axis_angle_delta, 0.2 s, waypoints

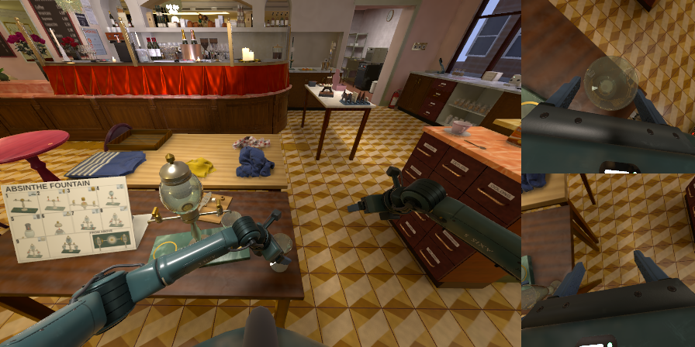R 531 -349 997, 58 5 -81, 9 -100 0, 89. L 461 -60 871, 28 -47 -84, -86 -51 0, 94. Base. Head 0 36. Camera 117 0 1440, 81 0 -59, 0 -100 0

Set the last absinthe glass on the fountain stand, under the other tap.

right position: 0.0 0.0 0.0
left position: 0.4 -0.7 -0.4; rotation: -0.40 -0.92 0.03 0.1
base: 0.0 0.0 0.0
